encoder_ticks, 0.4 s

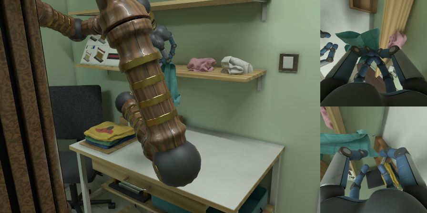R joints 91 26 -146 124 -41 -54 -76, 567 28 268, 90 27 -34, -43 61 -67, 53, tips 0 -36 179, 36 0 179, 0 36 179, -36 0 179. L joints 30 75 -87 127 38 -105 -45, 663 27 479, 64 5 -77, 48 75 46, 5, tips 0 13 175, 10 4 173, -2 -11 174, -12 -1 174. Torso joints 522. Base. Camera -357 -725 617, 76 59 -28, 61 -79 -4
3081,2341,382,3455,1580,1437,1179,53,0,-36,179,36,0,179,0,36,179,-36,0,179,2389,2898,1056,3491,2481,853,1537,5,0,13,175,10,4,173,-2,-11,174,-12,-1,174,522,0,0,2048

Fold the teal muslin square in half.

3056,2322,391,3446,1568,1404,1185,52,0,-36,179,36,0,179,0,36,179,-36,0,179,2389,2898,1057,3491,2481,854,1537,0,0,-2,165,-11,0,158,0,12,158,12,0,158,522,0,0,2048
